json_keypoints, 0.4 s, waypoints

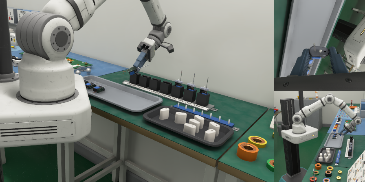R 408 333 924, -59 -41 -69, -29 -69 66, 37. Base. Camera 97 -739 1212, 27 90 -33, 96 -26 7
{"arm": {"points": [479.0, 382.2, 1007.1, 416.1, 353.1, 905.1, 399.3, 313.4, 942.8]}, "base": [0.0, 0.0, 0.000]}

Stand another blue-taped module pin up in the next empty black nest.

{"arm": {"points": [534.6, 375.9, 1023.1, 487.5, 331.3, 919.0, 448.7, 326.1, 951.1]}}
